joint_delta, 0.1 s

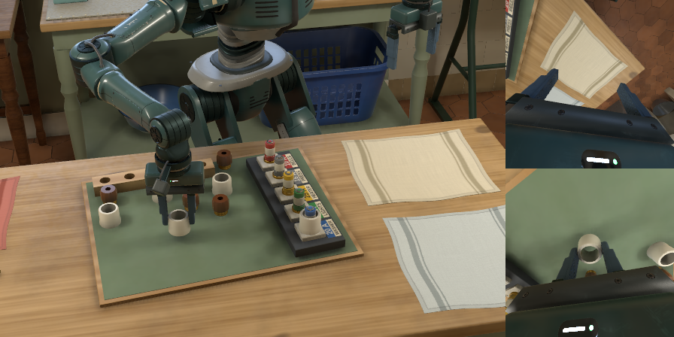R joints 60 75 -63 82 -97 87 39, 439 -518 882, 0 0 -100, -56 -83 0, 42. L joints 108 23 -91 87 -74 97 -116, 475 75 1072, 0 0 -100, 0 100 0, 110. Torso joints 372. Base. Camera 1545 -1116 1849, -67 48 -56, 59 81 -2

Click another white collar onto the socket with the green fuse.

R532460510521485547554490 B500500500
